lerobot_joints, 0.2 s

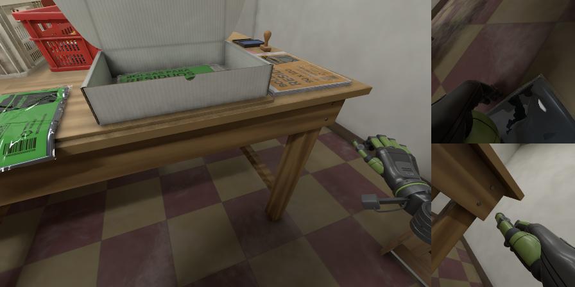R joints 46 79 -63 121 -18 -41 99, 545 -339 612, 74 0 -68, 68 0 74, 0, tips 64 96 80, 23 80 105, 4 84 111, -13 78 106, -31 68 91. L joints -24 20 5 47 -55 16 70, 131 411 28, -8 0 -100, -100 -5 8, 96, tips 15 12 123, 21 -105 124, 4 -106 126, -13 -107 122, -28 -104 102. Torso joints 12. Base. Head 10 40. Camera 102 14 991, 76 13 -64, 17 -99 0
{"right_j1.pos": 45.9, "right_j2.pos": 79.1, "right_j3.pos": -62.8, "right_j4.pos": 120.6, "right_j5.pos": -18.1, "right_j6.pos": -40.7, "right_j7.pos": 98.5, "right_grip.pos": 0, "right_thumb_x.pos": 64.4, "right_thumb_y.pos": 95.7, "right_thumb_z.pos": 79.6, "right_index_x.pos": 22.8, "right_index_y.pos": 80.4, "right_index_z.pos": 105.2, "right_middle_x.pos": 4.4, "right_middle_y.pos": 84.1, "right_middle_z.pos": 111.1, "right_ring_x.pos": -13.1, "right_ring_y.pos": 77.8, "right_ring_z.pos": 105.9, "right_little_x.pos": -31.4, "right_little_y.pos": 68.2, "right_little_z.pos": 90.9, "left_j1.pos": -23.9, "left_j2.pos": 20.2, "left_j3.pos": 5.0, "left_j4.pos": 47.2, "left_j5.pos": -55.0, "left_j6.pos": 16.4, "left_j7.pos": 70.5, "left_grip.pos": 100, "left_thumb_x.pos": 15.2, "left_thumb_y.pos": 12.3, "left_thumb_z.pos": 123.0, "left_index_x.pos": 21.3, "left_index_y.pos": -105.3, "left_index_z.pos": 124.4, "left_middle_x.pos": 4.3, "left_middle_y.pos": -106.1, "left_middle_z.pos": 125.7, "left_ring_x.pos": -12.6, "left_ring_y.pos": -107.0, "left_ring_z.pos": 121.8, "left_little_x.pos": -28.4, "left_little_y.pos": -104.2, "left_little_z.pos": 102.3, "t1.pos": 11.5, "forward.pos": 0.0, "left.pos": 0.0, "turn_left.pos": 0.0, "pan.pos": 9.9, "tilt.pos": 40.0}

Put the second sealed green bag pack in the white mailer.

{"right_j1.pos": 45.9, "right_j2.pos": 79.1, "right_j3.pos": -62.8, "right_j4.pos": 120.6, "right_j5.pos": -18.1, "right_j6.pos": -40.7, "right_j7.pos": 98.5, "right_grip.pos": 0, "right_thumb_x.pos": 64.3, "right_thumb_y.pos": 95.6, "right_thumb_z.pos": 79.3, "right_index_x.pos": 22.8, "right_index_y.pos": 80.3, "right_index_z.pos": 105.2, "right_middle_x.pos": 4.4, "right_middle_y.pos": 84.2, "right_middle_z.pos": 111.2, "right_ring_x.pos": -13.0, "right_ring_y.pos": 77.8, "right_ring_z.pos": 106.0, "right_little_x.pos": -31.5, "right_little_y.pos": 68.1, "right_little_z.pos": 90.9, "left_j1.pos": -23.8, "left_j2.pos": 20.1, "left_j3.pos": 5.1, "left_j4.pos": 46.9, "left_j5.pos": -54.9, "left_j6.pos": 16.7, "left_j7.pos": 70.4, "left_grip.pos": 100, "left_thumb_x.pos": 15.2, "left_thumb_y.pos": 12.4, "left_thumb_z.pos": 122.7, "left_index_x.pos": 20.8, "left_index_y.pos": -105.6, "left_index_z.pos": 123.8, "left_middle_x.pos": 4.4, "left_middle_y.pos": -106.1, "left_middle_z.pos": 125.7, "left_ring_x.pos": -12.7, "left_ring_y.pos": -106.5, "left_ring_z.pos": 121.5, "left_little_x.pos": -28.2, "left_little_y.pos": -104.1, "left_little_z.pos": 102.5, "t1.pos": 11.5, "forward.pos": -0.1, "left.pos": 0.1, "turn_left.pos": 0.0, "pan.pos": 9.9, "tilt.pos": 40.0}
